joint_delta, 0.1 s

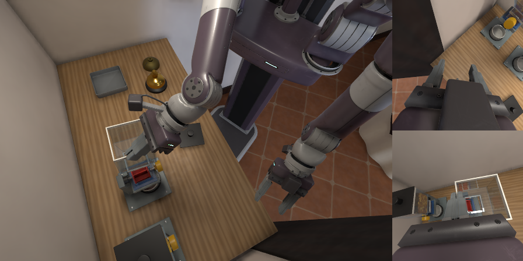R joints -27 30 48 45 115 -40 104, 655 -38 313, 70 -30 -65, -47 -88 -10, 3. L joints 17 29 30 111 -9 -30 2, 501 304 199, 63 11 -77, 17 -99 0, 60. Torso joints 819. Base. Camera 703 151 757, -39 -23 -89, -62 78 7

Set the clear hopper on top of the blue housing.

R481550481464491501507497 L500499500501499499501500 B500500500
